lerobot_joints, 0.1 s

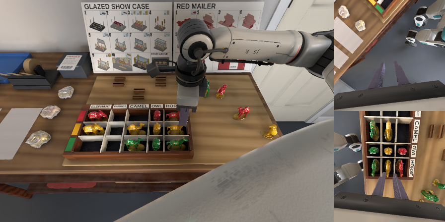R joints 74 52 -76 123 -97 96 10, 376 -201 103, 0 0 -100, 85 -52 0, 24. L joints 82 83 -57 121 103 -112 159, 329 382 241, 0 0 -100, -88 -47 0, 32. Torso joints 337. Base. Head -25 53. Camera 138 -31 518, 55 -26 -80, -42 -91 0
{"right_j1.pos": 74.4, "right_j2.pos": 51.8, "right_j3.pos": -76.0, "right_j4.pos": 122.5, "right_j5.pos": -97.4, "right_j6.pos": 96.3, "right_j7.pos": 10.4, "right_grip.pos": 19, "left_j1.pos": 81.6, "left_j2.pos": 82.9, "left_j3.pos": -56.6, "left_j4.pos": 121.4, "left_j5.pos": 102.7, "left_j6.pos": -111.8, "left_j7.pos": 159.0, "left_grip.pos": 25, "t1.pos": 337.0, "forward.pos": 0.0, "left.pos": 0.0, "turn_left.pos": 0.0, "pan.pos": -25.1, "tilt.pos": 52.7}

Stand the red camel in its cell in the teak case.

{"right_j1.pos": 73.7, "right_j2.pos": 57.1, "right_j3.pos": -74.2, "right_j4.pos": 123.8, "right_j5.pos": -96.4, "right_j6.pos": 96.4, "right_j7.pos": 22.4, "right_grip.pos": 29, "left_j1.pos": 81.6, "left_j2.pos": 82.9, "left_j3.pos": -56.6, "left_j4.pos": 121.4, "left_j5.pos": 102.7, "left_j6.pos": -111.8, "left_j7.pos": 159.0, "left_grip.pos": 25, "t1.pos": 336.9, "forward.pos": 0.0, "left.pos": 0.0, "turn_left.pos": 0.0, "pan.pos": -24.9, "tilt.pos": 52.7}
